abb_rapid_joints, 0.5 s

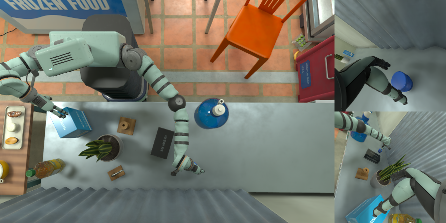R joints 133 74 -52 120 145 -101 74, 400 -79 1098, 0 0 -100, 70 71 0, 81, tips 13 -10 103, 18 89 104, 4 90 105. L joints 80 66 -45 52 72 -94 95, 701 543 793, 0 0 -100, -45 -89 0, 81, tips 12 9 104, 18 -88 105, 4 -89 106. Torso joints 91. Base. Camera 520 406 1941, -12 -1 -99, -1 100 -1
T_ROB_R: MoveAbsJ [133.3,73.7,-52.1,119.8,144.6,-101.5,73.8], vmax, fine, tool0;
T_ROB_R: g_MoveTo 80.6;
T_ROB_R: Set_thumb [12.6,-10.4,103.3];
T_ROB_R: Set_index [17.9,88.8,104.4];
T_ROB_R: Set_middle [3.7,90.0,105.3];
T_ROB_L: MoveAbsJ [80.2,65.7,-44.6,52.1,71.9,-94.3,95.4], vmax, fine, tool0;
T_ROB_L: g_MoveTo 80.6;
T_ROB_L: Set_thumb [12.5,9.2,103.6];
T_ROB_L: Set_index [17.8,-87.9,104.5];
T_ROB_L: Set_middle [3.6,-88.8,105.5];
Set_torso [90.8];
Set_base [0.0,0.0,0.0];

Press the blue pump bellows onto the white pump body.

T_ROB_R: Set_thumb [12.6,-10.2,103.4];
T_ROB_R: Set_middle [3.8,90.1,105.3];
T_ROB_L: MoveAbsJ [77.8,64.0,-45.2,50.8,69.5,-90.2,95.2], vmax, fine, tool0;
T_ROB_L: g_MoveTo 64.2;
T_ROB_L: Set_thumb [12.7,-2.3,104.7];
T_ROB_L: Set_index [17.7,-76.9,105.4];
T_ROB_L: Set_middle [3.7,-80.6,105.5];
Set_base [0.0,-0.1,0.0];
